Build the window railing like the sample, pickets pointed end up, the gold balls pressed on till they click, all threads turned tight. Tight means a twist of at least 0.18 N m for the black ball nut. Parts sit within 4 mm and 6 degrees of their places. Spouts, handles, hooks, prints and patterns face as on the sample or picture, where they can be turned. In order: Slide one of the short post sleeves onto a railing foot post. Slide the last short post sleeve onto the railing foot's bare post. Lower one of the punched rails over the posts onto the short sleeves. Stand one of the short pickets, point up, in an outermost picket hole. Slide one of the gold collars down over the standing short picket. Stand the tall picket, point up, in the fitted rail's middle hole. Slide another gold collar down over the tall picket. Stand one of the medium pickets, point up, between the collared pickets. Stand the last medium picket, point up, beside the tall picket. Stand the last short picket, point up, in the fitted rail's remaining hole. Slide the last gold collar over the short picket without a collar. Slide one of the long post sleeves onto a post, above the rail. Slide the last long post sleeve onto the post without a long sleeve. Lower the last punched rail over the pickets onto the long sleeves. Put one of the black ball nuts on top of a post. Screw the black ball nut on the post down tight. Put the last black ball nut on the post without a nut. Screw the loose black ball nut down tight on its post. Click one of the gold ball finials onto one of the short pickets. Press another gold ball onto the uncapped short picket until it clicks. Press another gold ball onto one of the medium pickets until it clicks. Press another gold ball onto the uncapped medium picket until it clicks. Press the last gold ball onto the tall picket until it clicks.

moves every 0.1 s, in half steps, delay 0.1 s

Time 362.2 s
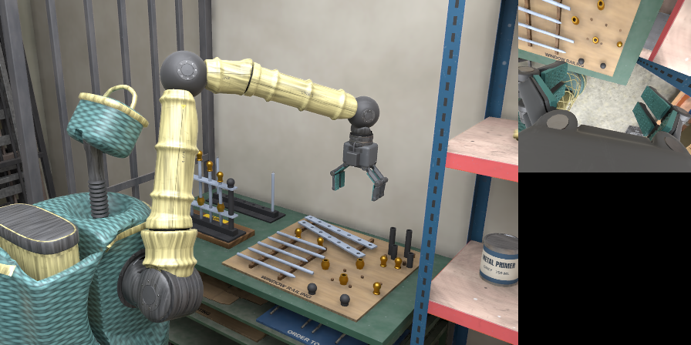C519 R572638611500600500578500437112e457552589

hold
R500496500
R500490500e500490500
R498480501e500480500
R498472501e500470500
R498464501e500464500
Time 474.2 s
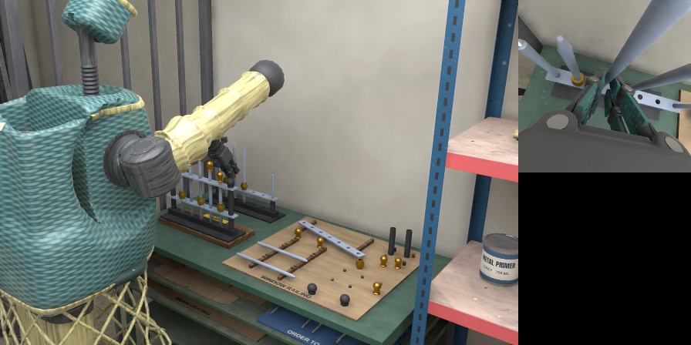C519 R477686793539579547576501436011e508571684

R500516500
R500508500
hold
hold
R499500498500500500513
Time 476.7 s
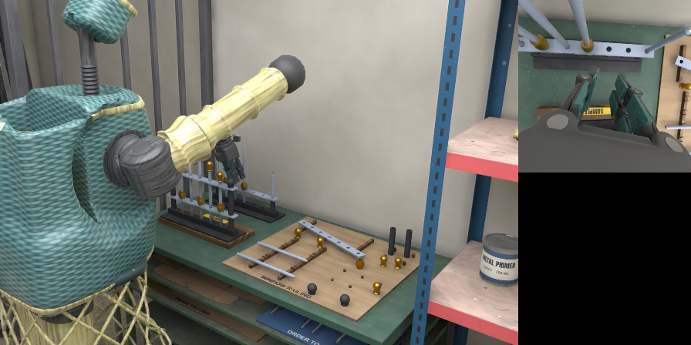C519 R483679764526594520557502418030e525564665

R533510428486526525500e559524439
R531510428486524525500e556524436
R529510429487524527500e555528432
R529510429489526526500e556532428
R529512427489526526500
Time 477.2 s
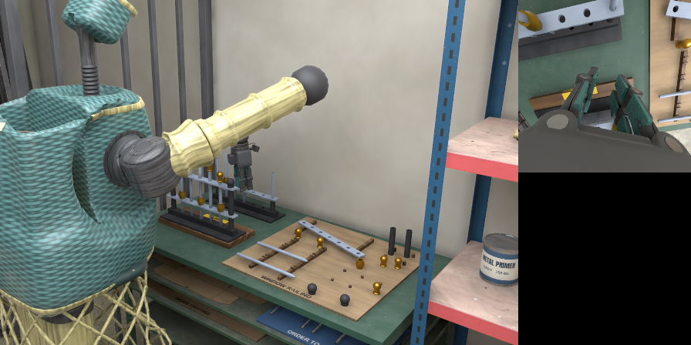C519 R492681742504600503534502406030e543572644

R526514426491526528500
R524512424493526527500e552536408
R523512422495526526500e550538400
R523516421495528526500e545540397
R521516423497528526500e540542395
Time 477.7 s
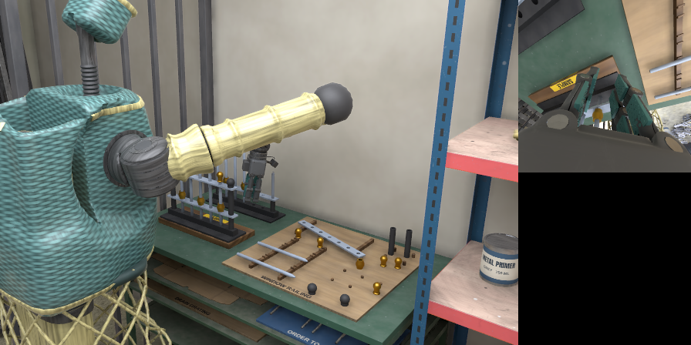C519 R499685721479598500509502400030e556581618

R517518422500526527500
R515518421500526527500
R514518419501528525500e522544381
R514520419503528524500
R513520417505526526500
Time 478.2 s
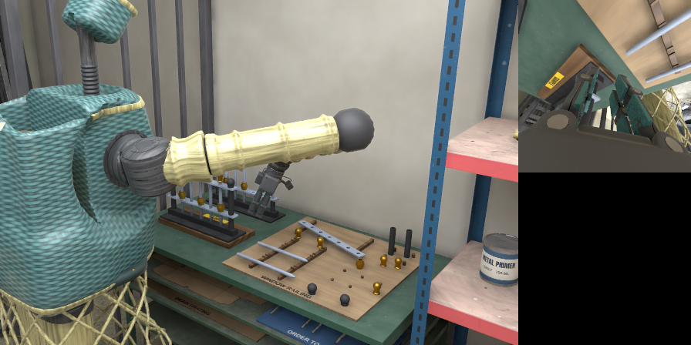C519 R503690699457590509482502402030e563593586

R512518418505526526500
R512522418507528525500e491552361
R510522418509528522500e482556357
R511522416509528522500
R512522418511528522500
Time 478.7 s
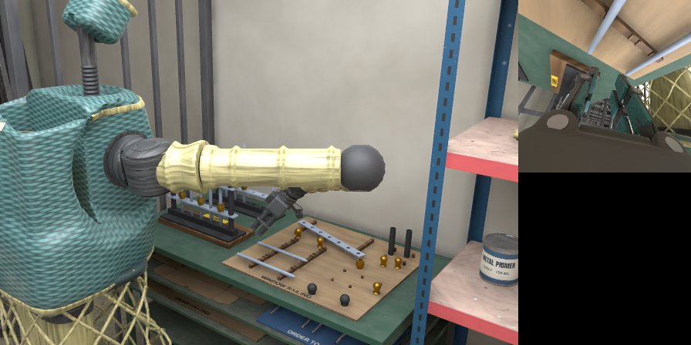C519 R506696679444578527459502409030e561603555

R509522422510526520500
R507520429509524518500
R506514442510520514500
R506512455507514510500
R504508470505510509500
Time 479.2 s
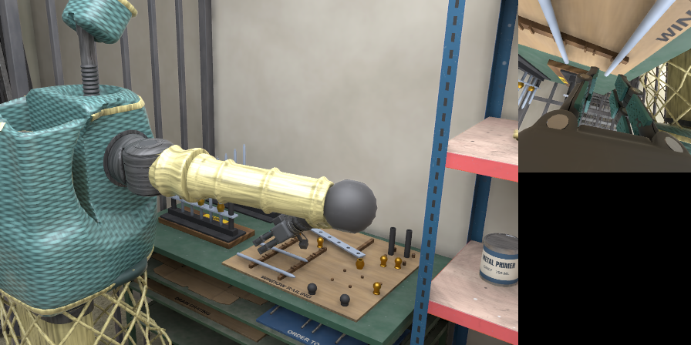C519 R509701657440563549437502422030e547613519

R501504483504506505500
R500502494
hold
hold
hold
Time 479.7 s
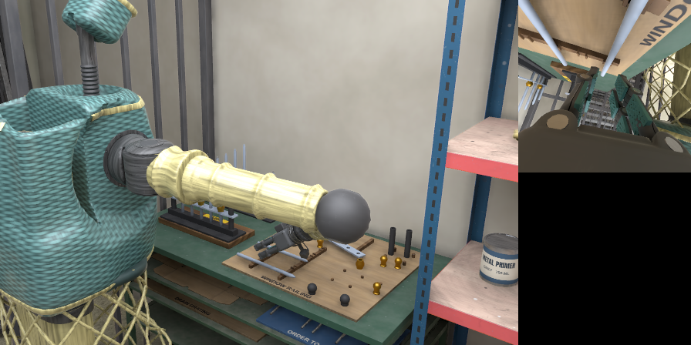C519 R510702653440560553435501424030e545613516

R500506500
R500514500
R498526501
R498536501
R500536500
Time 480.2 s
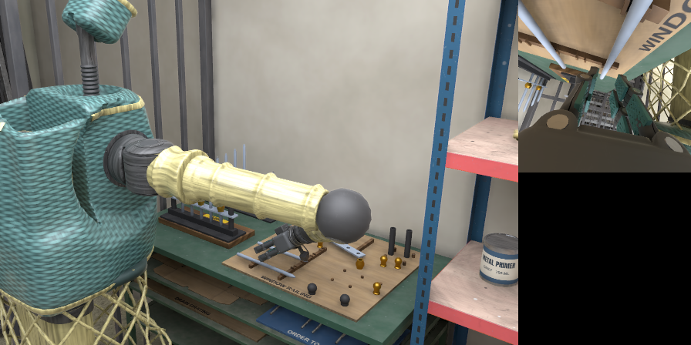C519 R510707653440560553435501424030e547614518

R500532500
R498524501
R499514502
hold
hold
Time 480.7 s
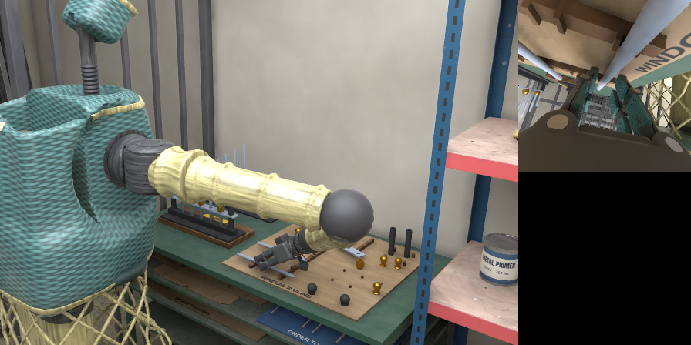C519 R510714653440560553435501424030e548616521

R499500498500500500470
hold
hold
hold
hold
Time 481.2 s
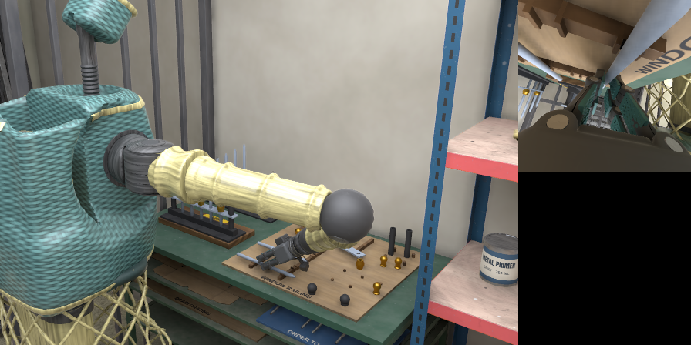C519 R510714653440560553435501424011e548616521

R498498501
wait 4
R498498501
hold
R498498501
hold
R498498501
R498496501
R498486501e496500493
R498476501e492502486
R498470501
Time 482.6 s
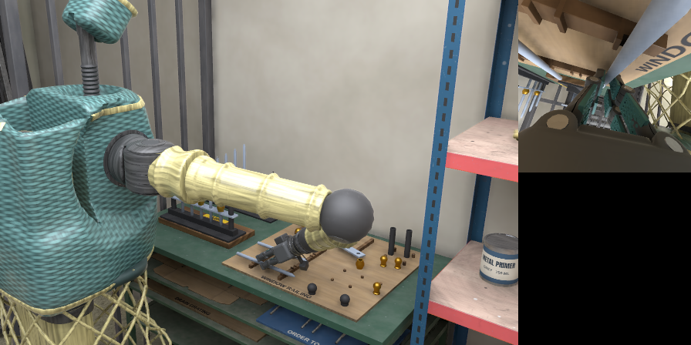C519 R510712653440560553435501424011e548616520

R499470502
R501472516496496495500
R500478529491490492500
R499476548488484487500
R499472561486480481500
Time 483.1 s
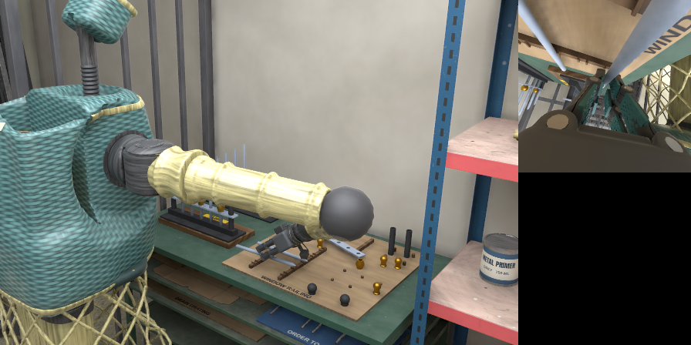C519 R510705657440565547438501421011e551612526

R499466569487476477500
R498464571486476475500
R498464573486476475500e534454617
R500464573488476474500
R500464573490476474500
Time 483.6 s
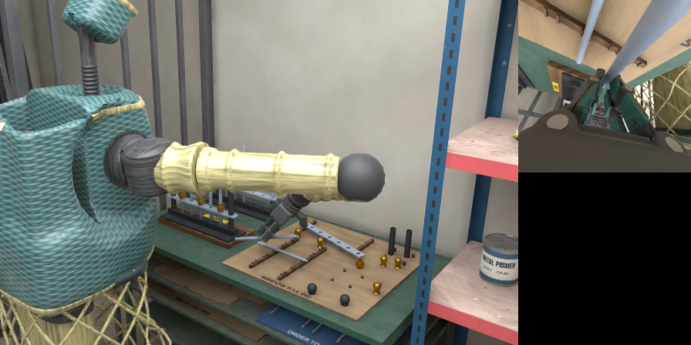C519 R510697675447581527456501410011e560603551

R500464573492476473500
R498464571492476473500
R498464573494476473500e495450614
R498464573494476473500e490452609
R500466571497476474500e484448603
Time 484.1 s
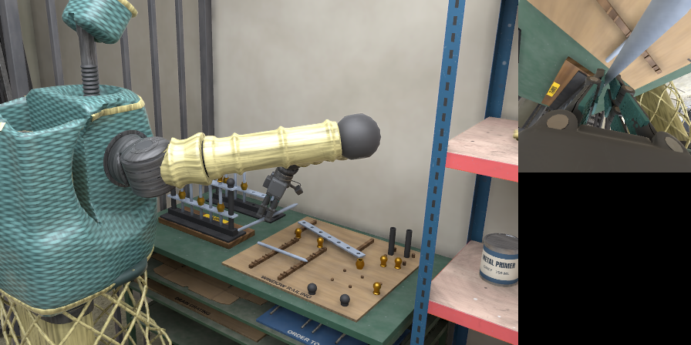C519 R510687694465593509478501402011e562588583

R500466573499476473500e478446598
R496466572498476471500e474452597
R494466573500476471500
R492466573502474472500
R488468574503474474500e462460586
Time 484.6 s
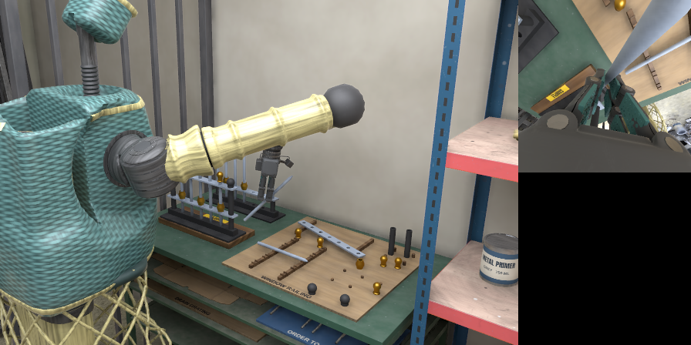C519 R510678714489599501501501400011e556574611

R482470574503476474500e460466584
R480472576507476473500e457466581
R481474578507474473500e454466578
R481478578509474474500e453472574
R480480576511476474500e451474568
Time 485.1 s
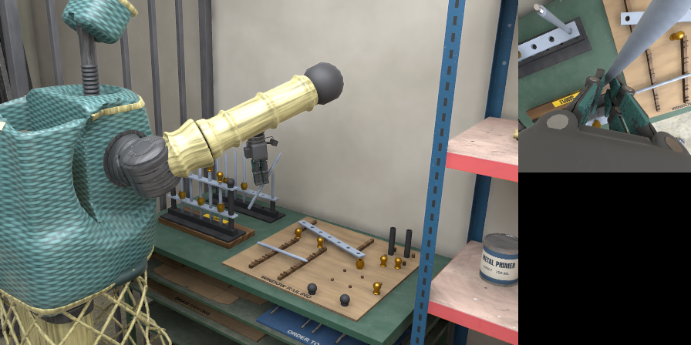C519 R506670735514599504525501403011e545564634

R481482578511476474500e452476564
R479484579511476474500e451478562
R479488579514474475500e453484559
R480492576514474477500e457490552
R482496574515478479500e460496549
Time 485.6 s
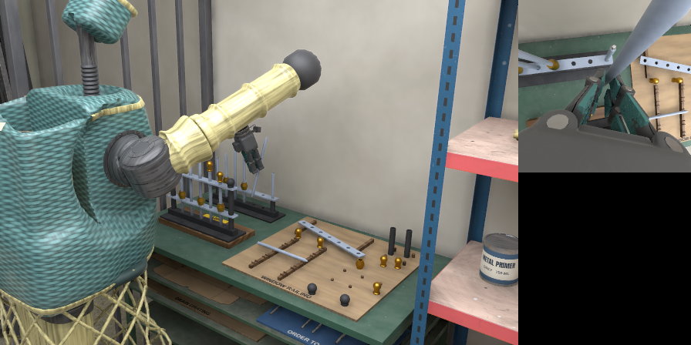C519 R500666760536591521549501413011e529558656

R482502568515480479500e463502546
R483506557514482483500
R484508544511486488500
R491508528508490491500
R496508516505494494500
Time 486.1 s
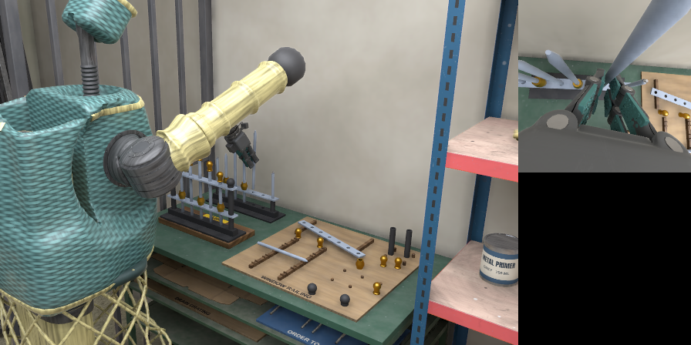C519 R496667776545581537563501422011e521559666

R498504507
R499500502
hold
hold
hold
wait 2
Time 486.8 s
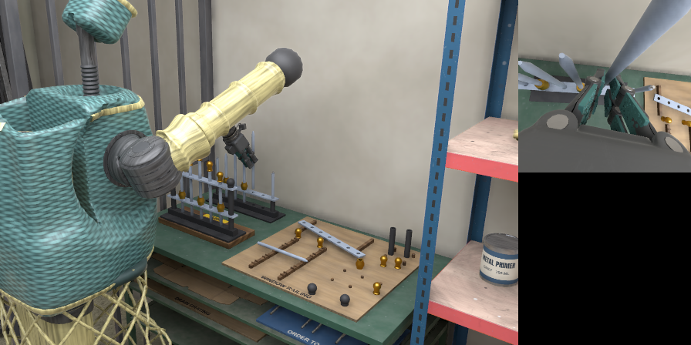C519 R496668777546580539564501423011e521559667

R501500498
hold
hold
hold
R498506501504500499500
R498514499503498497500
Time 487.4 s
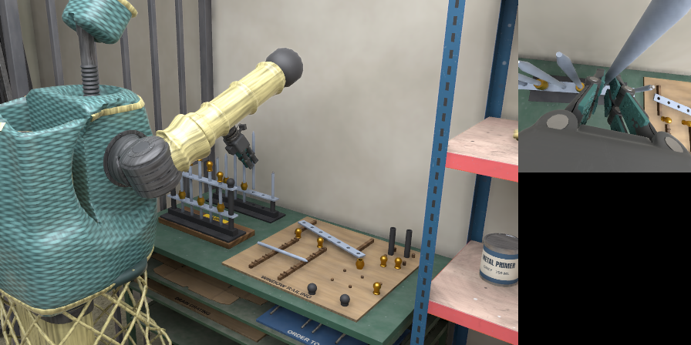C519 R496669777546579540564501423011e521560666

R499520498
R500522500e504518507
R500528500
R499536498
R499550498
